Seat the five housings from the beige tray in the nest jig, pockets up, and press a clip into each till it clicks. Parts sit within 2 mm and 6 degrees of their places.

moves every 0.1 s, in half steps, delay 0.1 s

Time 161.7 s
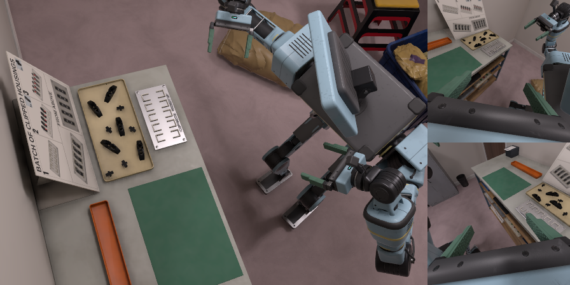C563 R554815484492558419400496507110e569850566 L612798387434554552561498579110e678833328

hold
B505500497
B516500488
B532500477
B545500468
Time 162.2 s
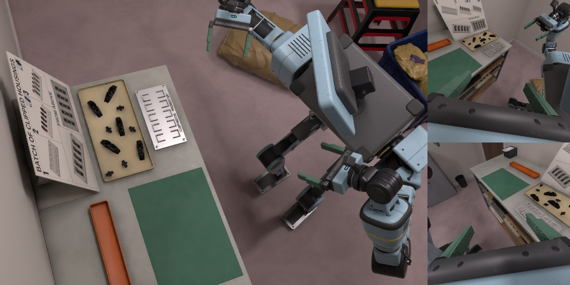C563 R551815485489558419401496510110e568850565 L605798386436554554564498577110e668833324

B554499462
B557499459
B554499461
B546499467
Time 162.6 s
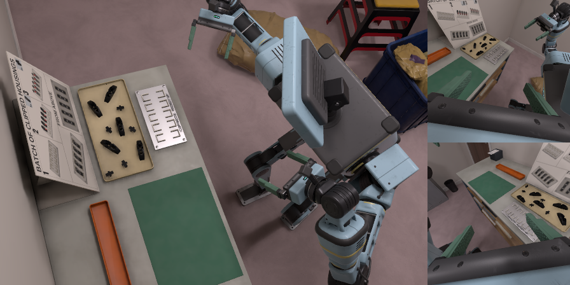C563 R534815484480558421403496522110e561850563 L575799380443554562572498569110e632833311

B533500476
B517500487
hold
hold
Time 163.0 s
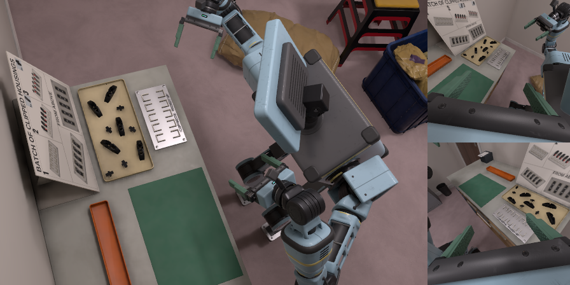C563 R527815484476558422404496527110e559850562 L563799378446554565576498565110e617833308

hold
hold
hold
hold
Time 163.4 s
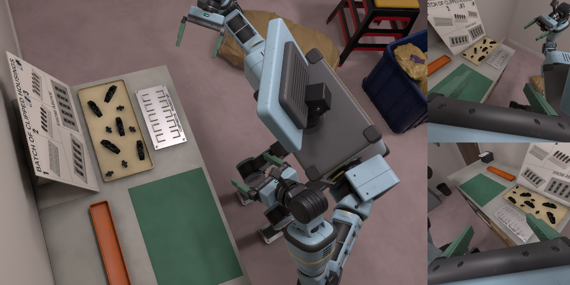C563 R528815485476558422404496526110e559850562 L565798379446554564576498565110e618833308

hold
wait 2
R500496500 L500496500
R502486500e494490496 L502486502e504484500
R502472502e492480494 L502472502e508468500
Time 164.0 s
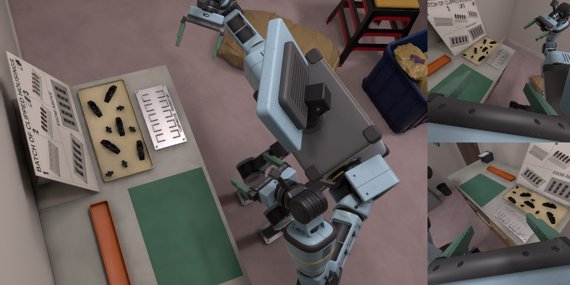C563 R528815485476558422404496526110e559850562 L565798379446554564576498565110e618833308

R502460502e494466496 L502458500e510456500
R500450500e492456498 L502450500e508450502
R500450498500500502500e494454498 L502450500500500502500e506450504
R500454500e496458498 L500454500e506454504
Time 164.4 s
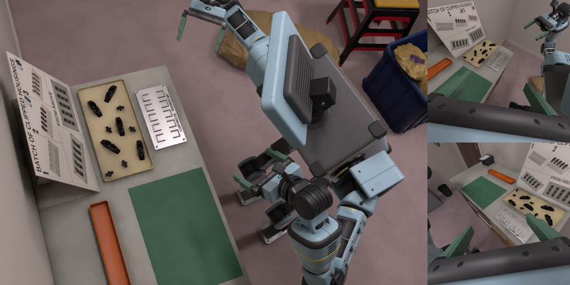C563 R528805485476558422404496526110e556840561 L565788379446554564576498565110e620821308

R500454500e498458498 L500454500e506454504
R500454500e498456500 L500454500e506452504
R500460500e500462500 L500460500e506456502
R500460500e500462500 L500460500e506458504
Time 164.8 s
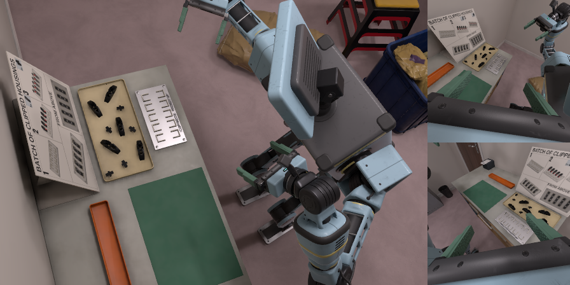C563 R528795485476558422404495526110e556830561 L566778379445554564576499565110e621811309

R500458500e500460500 L500458500e506456504
R500458500e500460500 L498458500e508454504
R500458500e500460498 L498460498e510454502
R498464500e500466496 L498464498e512460502
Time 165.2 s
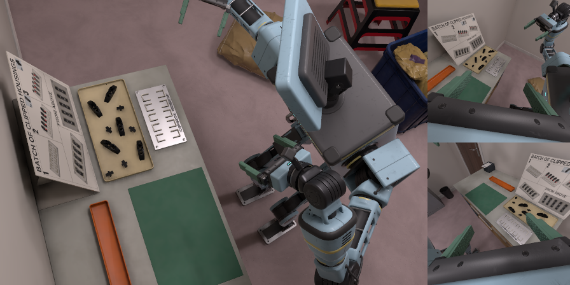C563 R528786485476558422404495526110e556821561 L565769379445554564576499565110e623801310

R498478498500500498500e500478496 L498478498500500498500e512472500
R498494498e498494496 L496496498e508488500
Re496502496
hold
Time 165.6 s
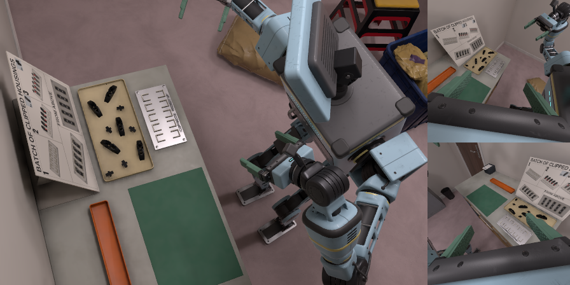C563 R528782485476558422404496526110e556819560 L565766379446554564576498565110e625798310

R500498500
R500498500
R498500500
R486510492496498498500
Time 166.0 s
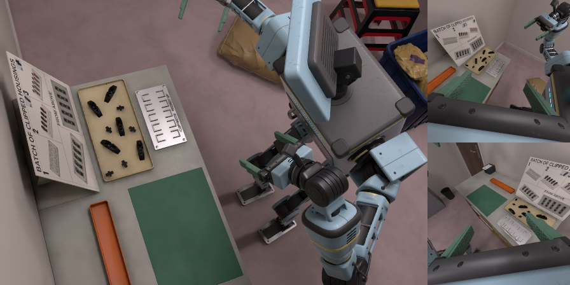C563 R528782485476558422404496526110e555819560 L565765379446554564576498565110e625798310

R472522482492496496500
R456534474490496496500
R446542468486494496500
R434550460484492496500
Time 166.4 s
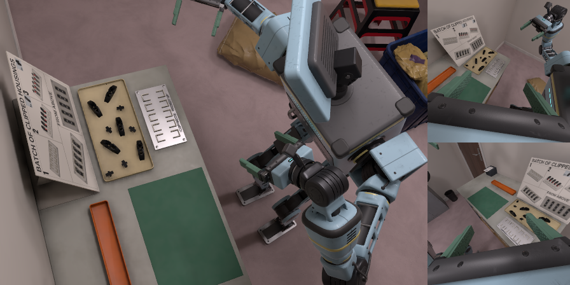C563 R521788480480554418403500524110e555825558 L565765379446554564576498565110e624798310

R426558456484490494500
R420562454484488496500
R418562452486488498500
R420560454492488500500
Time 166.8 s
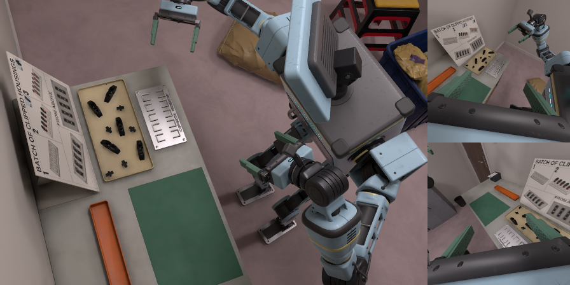C563 R504801471489544411401506515110e554829555 L565765379446554564576498565110e624798310

R424558458498486502500e464484476
R428556462504486504500e452496458
R432552466510486504500e442514436 L500500500
R436552468516486506500e440518424
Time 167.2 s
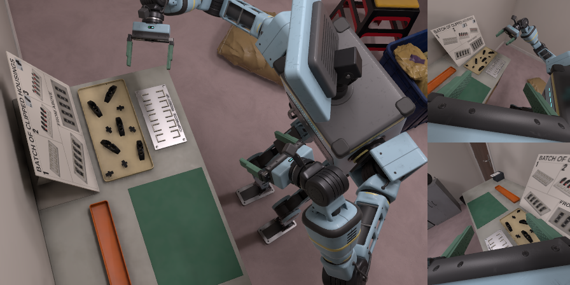C563 R490813463497544410400505506110e547827550 L565765379446554564576498565110e625798310

R434554466526482508500e434502412
R432558468536478508500
R438554472542478510500
R446546478546480510500
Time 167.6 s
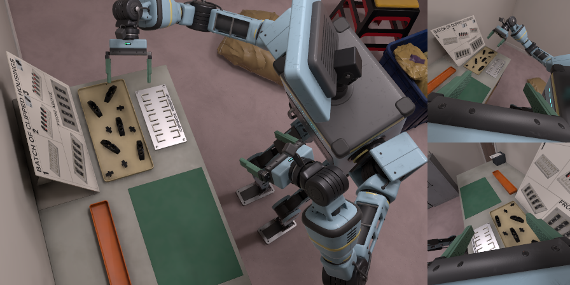C563 R474827455509563423401501490110e530826526 L565765379446554564576498565110e625798310

R456536486544482510500
R464528492540484508500
R478516496528490506500
hold
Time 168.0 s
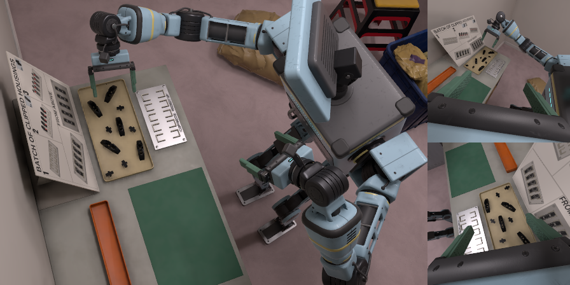C563 R465835453513584447403500476110e522817511 L565765379446554564576498565110e625798310

hold
hold
hold
hold
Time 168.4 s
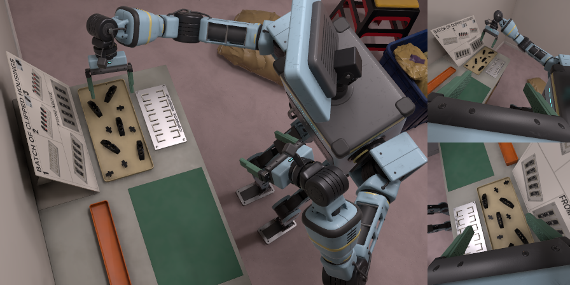C563 R465835453513585449403500476110e522817511 L565765379446554564576498565110e625798310

R502518496500500500460
R504538494500498500460
R508556490500498500460
R510566486500498500460
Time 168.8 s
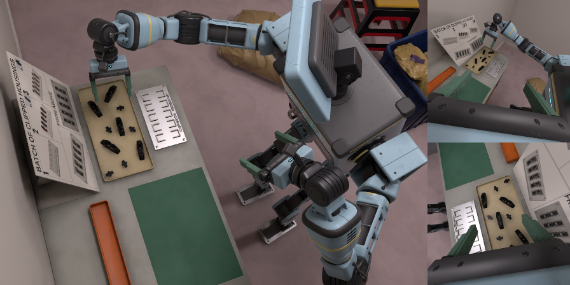C563 R465840452513585449403500475086e523819512 L565765379446554564576498565110e625798310

R510576484500496500460
R510582482500496500470
R510578484500496500500
R510566488
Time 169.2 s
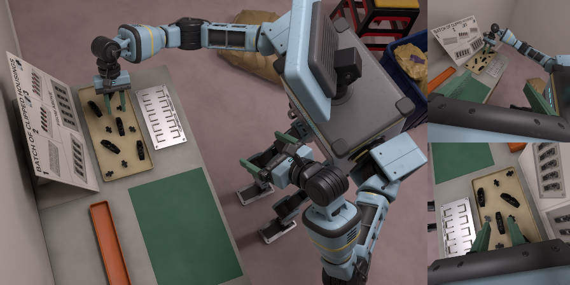C563 R468857448515585450404500472034e525827513 L565765379446554564576498565110e625798310

R508550490500498500500
R506536492
R502520496
hold
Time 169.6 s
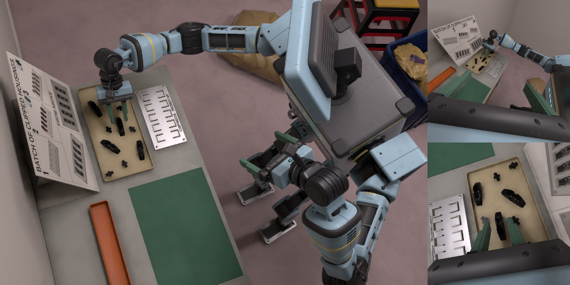C563 R469867446515585450404500471034e527832512 L565765379446554564576498565110e625798310

hold
hold
R502516500
R502532500500498500500
R500538500
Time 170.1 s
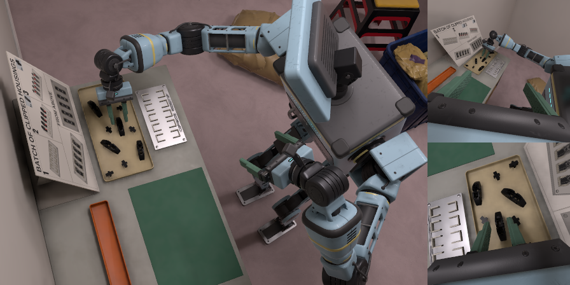C563 R470870446515585450404500471034e527834512 L565765379446554564576498565110e625798310

R500532498
R502522498
R500510500
R498504500
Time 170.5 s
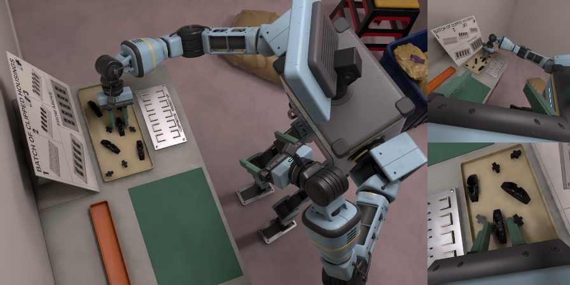C563 R470876446516585450405500470034e528835512 L565765379446554564576498565110e625798310

R500502500
hold
hold
R500500500500500500477
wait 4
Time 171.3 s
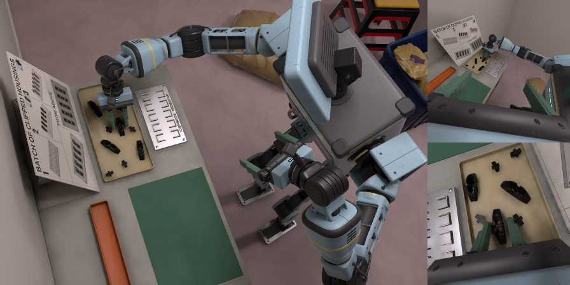C563 R470876446516585450405500470034e528835511 L565765379446554564576498565110e625798310

hold
hold
hold
R500498500
R500490500
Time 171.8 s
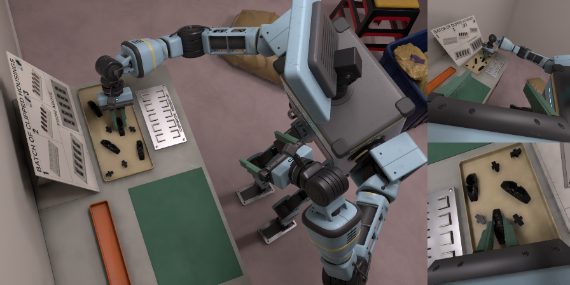C563 R470876446516585450405500470019e528835511 L565765379446554564576498565110e625798310

R500480500
R500470500
R500464500
R500476502
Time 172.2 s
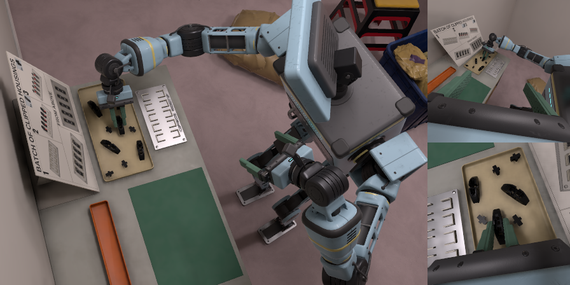C563 R470871446515585450405500470019e527833512 L565765379446554564576498565110e625798310

hold
R500500500
hold
R500496500
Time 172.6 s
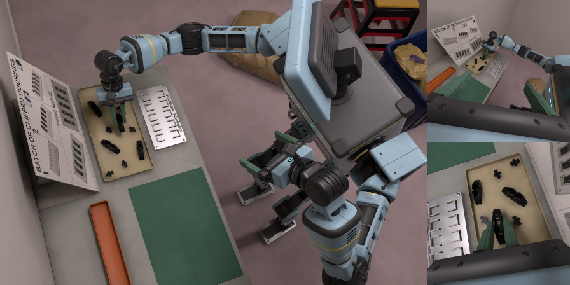C563 R470869446516585450405500470019e527833512 L565765379446554564576498565110e625798310

R504480504500508500500
R508466510500516500500
R518470524500532500500e522510556
R528482536500546500500
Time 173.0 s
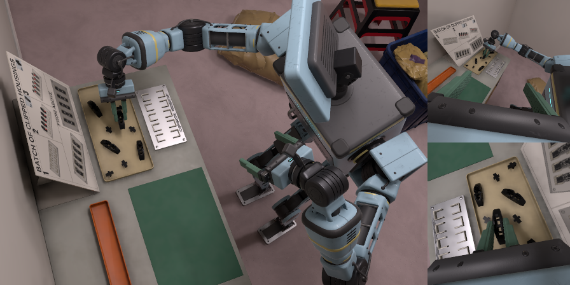C563 R472864449509585449401500483019e529833519 L565765379446554564576498565110e625798310

R532492540500552500500
R532496538500554498500
R530500536500554498500
R528500534500552498500
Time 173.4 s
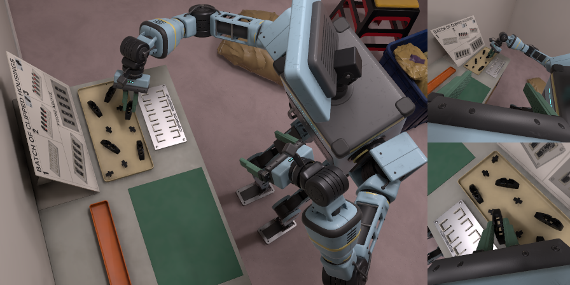C563 R479863457488585450403499523019e539833537 L565765379446554564576498565110e625798310

R528500536500552500500
R528500536500552500500
R528500536500552498500
R528498538500554498500
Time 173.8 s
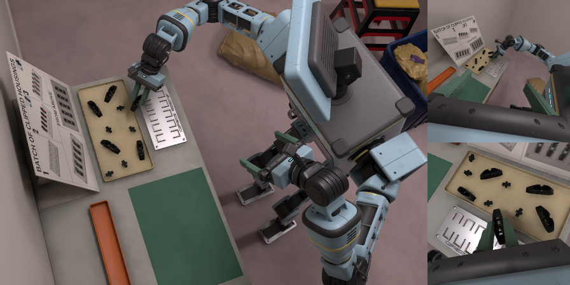C563 R485862465469585458419500558019e546827550 L565765379446554564576498565110e625798310

R530500540500554500500
R532502542500554500500
R536506544500554498500
R534514544500550498500
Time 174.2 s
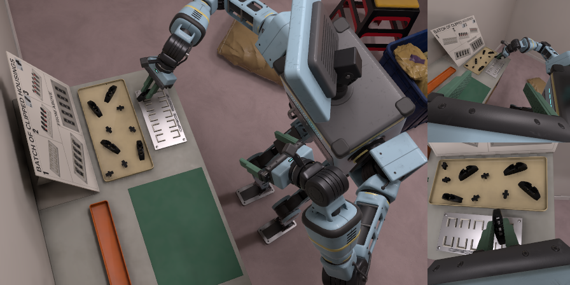C563 R491863473456585471444500583019e550820556 L565765379446554564576498565110e625798310

R522526530500538500500
R510534514500522500500
R502524504
R500508500500502500500
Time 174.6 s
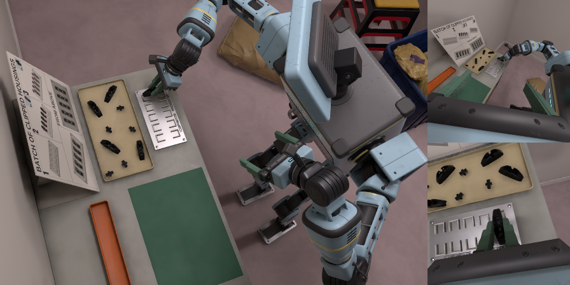C563 R495868478451585482465500594019e553817558 L565765379446554564576498565110e625798310

R500500500500502500500
hold
hold
R502504502
R502508504500498500500
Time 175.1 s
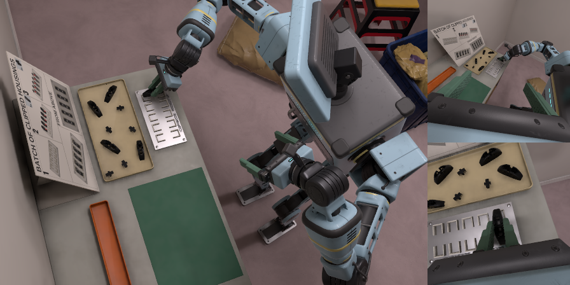C563 R495868478451585482466500594019e553817558 L565765379446554564576498565110e625798310

R502514504
R500522502
R500524500
R500520500
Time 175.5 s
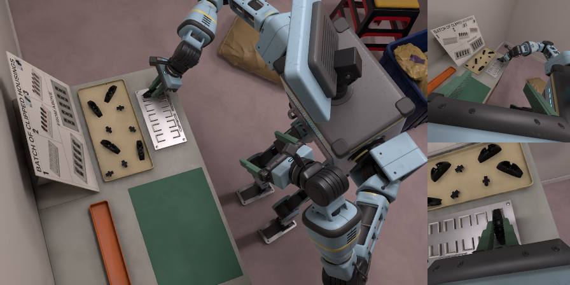C563 R496871479451585482465500594019e553817559 L565765379446554564576498565110e625798310

R500514500
R500510500
R500506500
hold
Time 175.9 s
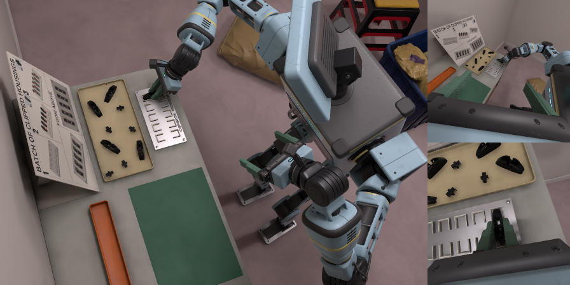C563 R496874479450585482465500594019e554818559 L565765379446554564576498565110e625798310

hold
R500504500500500498511
R500500500
R500482500
R496460500500498498500
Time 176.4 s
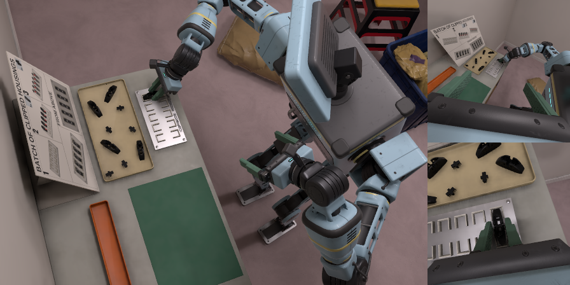C563 R496874479451585482465500594030e553818559 L565765379446554564576498565110e625798310

R480450500500484500500
R460454498500468500500
R440468498500458500500
R428484498500452500508
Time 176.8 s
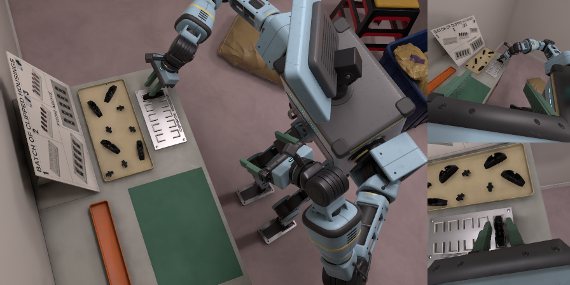C563 R491865478453585476454500589030e553813559 L565765379446554564576498565110e625798310

R424496498500450500500
R426500498498450502500
R428502500498450502500
R428506500500450502500
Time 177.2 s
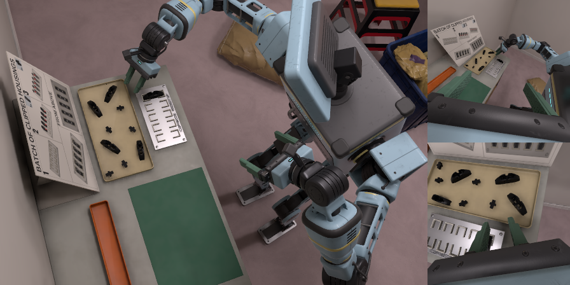C563 R473863478467585459423500563038e547825551 L565765379446554564576498565110e624798310

R432510500500454502500
R438516500500462502500
R460524500500476502500
R484530500500488502500
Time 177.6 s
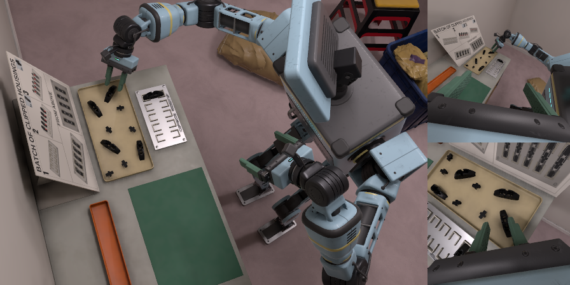C563 R459866478481585450407501537038e538831537 L565765379446554564576498565110e625798310

R496522502502494502500
hold
hold
hold
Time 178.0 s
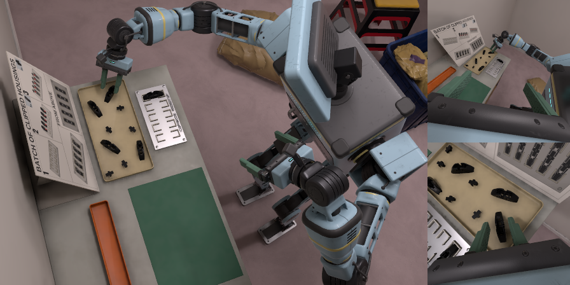C563 R458870478483585450405500533038e538832536 L565765379446554564576498565110e625798310

R500512502500504500497
R500524502500506500500
R502528502500506500500
R500524500
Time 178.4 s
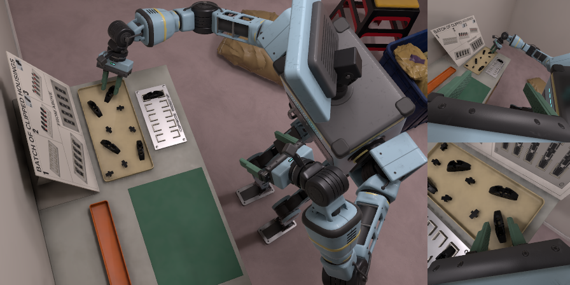C563 R458874479481585451407500536035e539834537 L565765379446554564576498565110e625798310

R500518500
hold
R500504500
R500502500500500500476
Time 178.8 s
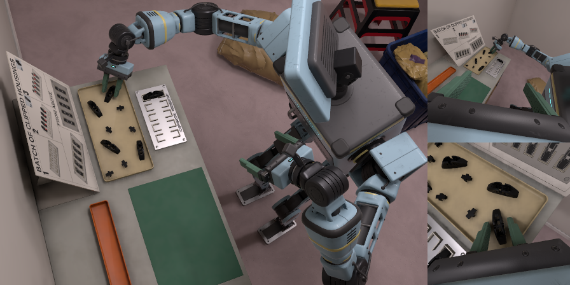C563 R458876479481585451407500536035e539834537 L565765379446554564576498565110e624798310

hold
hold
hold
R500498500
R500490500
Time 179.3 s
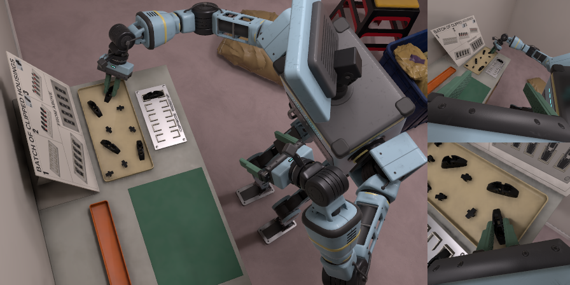C563 R458876479481585451407500536020e539834537 L565765379446554564576498565110e624798310

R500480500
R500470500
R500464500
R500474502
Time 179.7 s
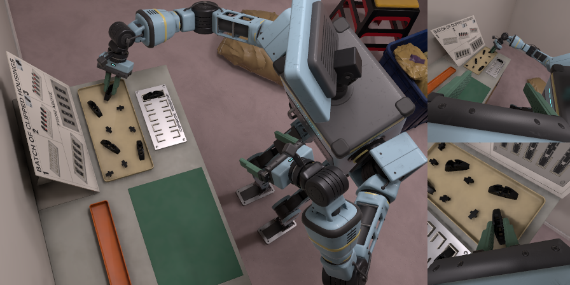C563 R458871479481585451407500536020e538832537 L565765379446554564576498565110e624798310

hold
R500500500
hold
R502498500
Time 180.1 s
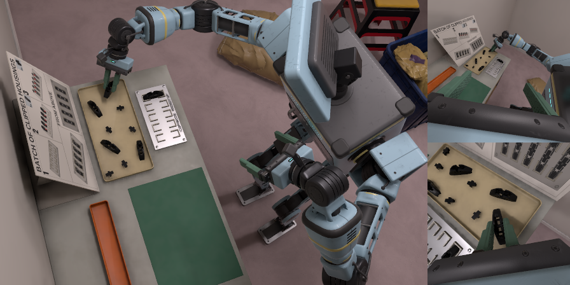C563 R458869479481585451407500536020e538832538 L565765379446554564576498565110e624798310

R504482498500502500500
R510466498500506500500
R532468492500518500500
R556482486500530500500
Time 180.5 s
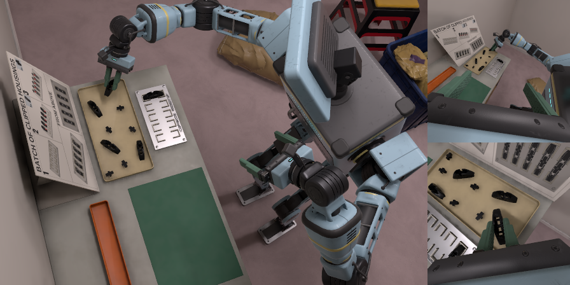C563 R461864478477585452409500542020e540830541 L565765379446554564576498565110e624798310

R572494482500540500500
R580500480500546498500
R580502480500548498500
R578504482500550498500
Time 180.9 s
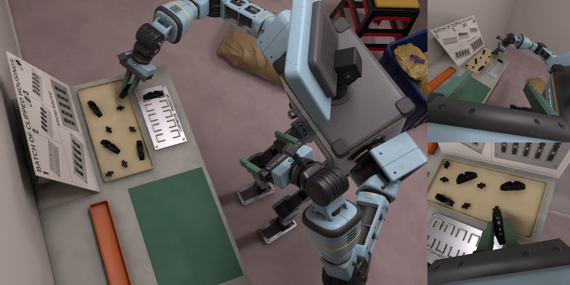C563 R476863474465585461425499566019e547825551 L565765379446554564576498565110e624798310

R578506482498550498500
R578508484498548500500
R570512486500542500500
R558520486500534498500
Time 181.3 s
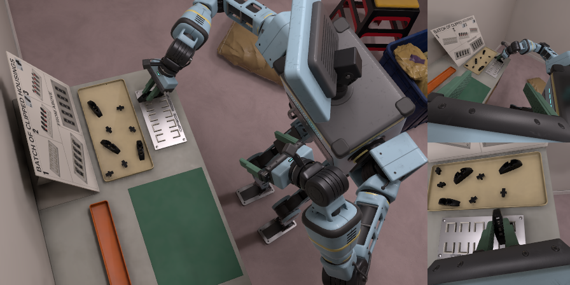C563 R493864470452584475453500588019e550822555 L565765379446554564576498565110e624798310

R534530492500520498500
R514534498500510498500
R504522500
R500508500
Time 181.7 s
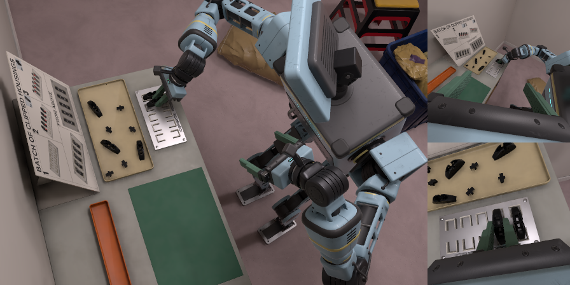C563 R499871469450585481465500594019e550829552 L565765379446554564576498565110e624798310

hold
hold
R500506500
R500514500
R500518500500502502500
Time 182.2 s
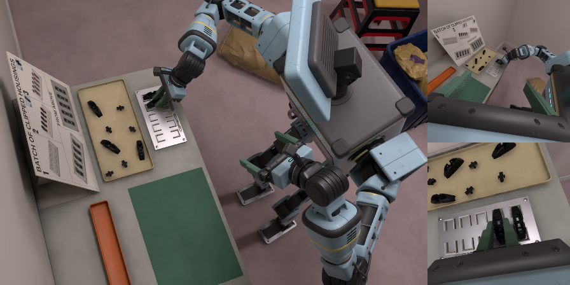C563 R499872469451585481465500594019e550830552 L565765379446554564576498565110e625798310

R498514500
R500512500500500500500
R500508500
R500504500
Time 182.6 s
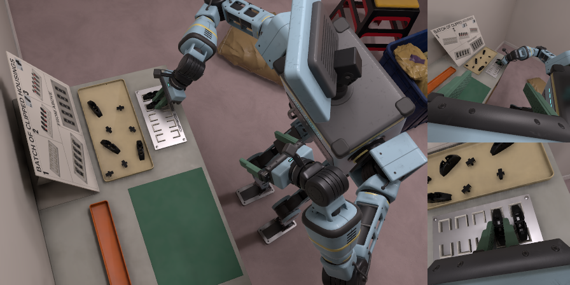C563 R499875469450585482465500594020e551831552 L565765379446554564576498565110e624798310

hold
hold
R500502500500500500511
hold
hold
